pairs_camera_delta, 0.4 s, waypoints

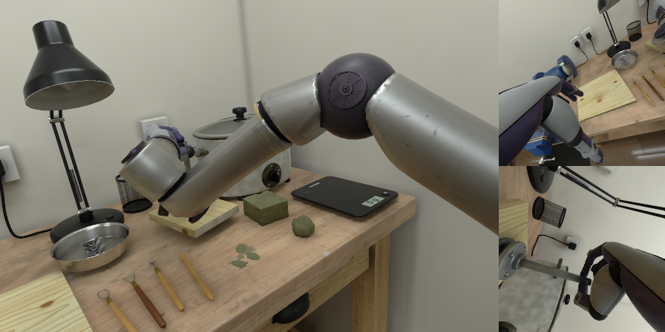R -135 -44 718, 51 -13 85, -84 -31 45, 0, tips 17 38 114, 24 60 113, 6 31 79, -11 28 71. L -264 55 205, 10 95 30, 80 10 -60, 106, tips 17 12 136, 28 -115 137, 6 -116 138, -18 -116 134. Camera 1229, -10 -95 -30

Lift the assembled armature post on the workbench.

R: position x=-49 y=-1 z=+48 rotation rx=+0.0 ry=-4.3 rz=-1.3 thumb thumb_x=+1 thumb_y=+13 thumb_z=-9 index index_x=-1 index_y=-9 index_z=-4 middle middle_x=+0 middle_y=+0 middle_z=+0 ring ring_x=+0 ring_y=+0 ring_z=+0 | L: position x=+0 y=+0 z=+0 rotation rx=+0.0 ry=+0.0 rz=-0.1
